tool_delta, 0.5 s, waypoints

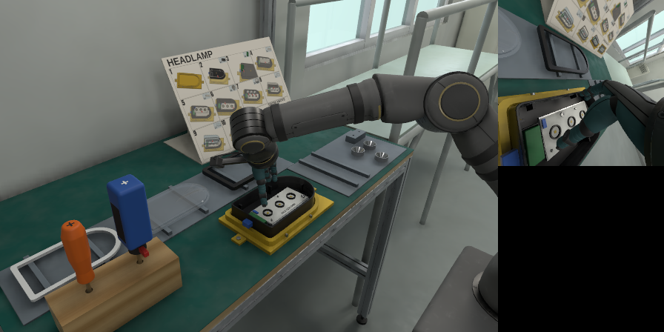R 44 447 657, 17 98 -4, 20 0 98, 81, tips 13 -10 103, 20 87 105, 5 88 105. Base. Camera 507, 0 51 86, 100 -1 0

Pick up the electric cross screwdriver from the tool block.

R510489475505516484488t500509501i500495500m500492500 B500500500
